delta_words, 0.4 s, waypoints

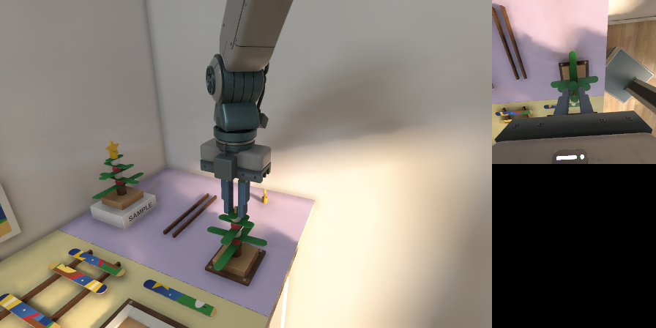R -18 264 402, -1 100 0, 91 1 -42, 17. Camera 392, 0 40 92, 100 -1 0

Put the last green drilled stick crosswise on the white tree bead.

R right 0 open 14
